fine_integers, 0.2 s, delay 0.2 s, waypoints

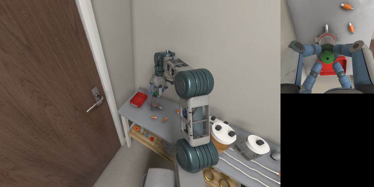R 595 265 161, 0 0 -100, -48 88 0, 44, tips 0 -31 158, 32 0 157, 0 32 158, -32 0 157. Base. Camera 17 190 723, 67 23 -71, 33 -95 0
59470,26454,16065,7804,-30418,9,4386,0,-3113,15756,3165,0,15745,0,3173,15758,-3151,0,15745,0,0,0

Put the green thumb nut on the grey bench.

59397,26474,15934,-5538,-30921,-3,4443,0,-3197,15683,3151,0,15751,0,3252,15696,-3158,0,15700,1,0,1
